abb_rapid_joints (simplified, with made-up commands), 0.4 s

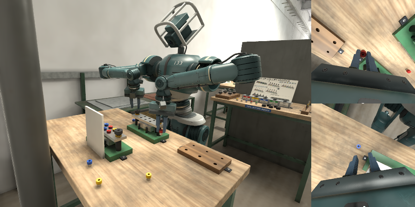R joints 81 40 -87 136 -83 101 59, 243 -149 123, -22 -17 -96, -61 79 0, 31. L joints 103 49 -112 129 -91 76 -72, 342 173 106, 1 1 -100, 50 -87 0, 18. Torso joints 432. Base. Camera 854 651 402, -68 -69 -25, -72 69 5
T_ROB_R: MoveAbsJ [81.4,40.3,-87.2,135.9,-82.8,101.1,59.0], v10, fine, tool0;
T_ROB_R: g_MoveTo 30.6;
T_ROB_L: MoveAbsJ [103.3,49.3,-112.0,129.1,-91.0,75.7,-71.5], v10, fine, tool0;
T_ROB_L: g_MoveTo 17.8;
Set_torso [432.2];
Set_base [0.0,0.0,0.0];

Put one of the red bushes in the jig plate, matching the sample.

T_ROB_R: MoveAbsJ [79.6,45.7,-97.7,138.0,-91.2,98.1,48.9], v200, fine, tool0;
T_ROB_L: MoveAbsJ [105.6,31.3,-105.0,129.9,-84.1,76.6,-53.8], v300, fine, tool0;
T_ROB_L: g_MoveTo 0.0;
Set_base [-0.2,0.0,0.0];
